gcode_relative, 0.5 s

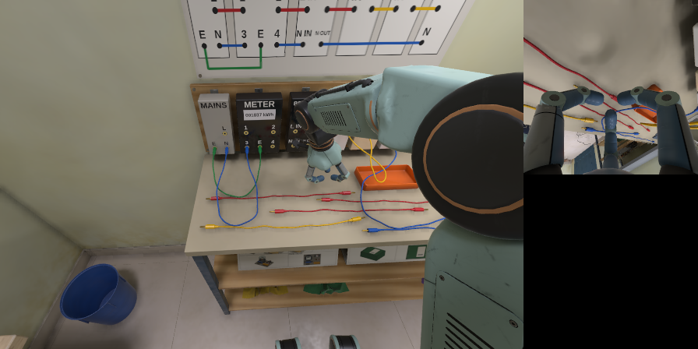R 511 -23 67, 9 -34 -94, 26 -90 35, 22, tips 0 -19 133, 16 9 133, -17 10 132. Base. Camera 75 205 535, 70 -4 -72, -6 -100 0

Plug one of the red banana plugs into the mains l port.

G91 G1 X-18.5 Y-53.1 Z-8.4 A0.7 B0.3 C-15.9 S22.6
